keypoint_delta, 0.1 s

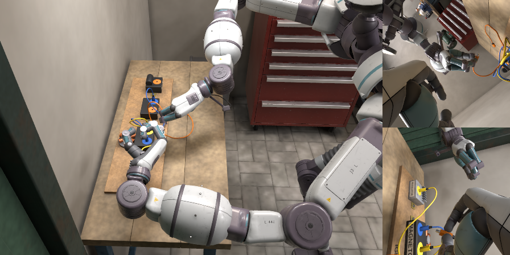R -96 838 941, -72 66 20, -50 -31 -81, 0, tips 25 43 133, 27 67 136, 9 56 78. L -159 725 781, -49 -25 83, -86 1 -51, 11, tips 24 -36 133, 26 -80 135, 9 -54 92. Base. Camera 972, 1 68 73, 100 -1 0

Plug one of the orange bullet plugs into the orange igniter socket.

R500501548481478501485480499t501505498i501495497m500499501 L490501538503500503512500506t500500500i500500500m500500500 B500500500
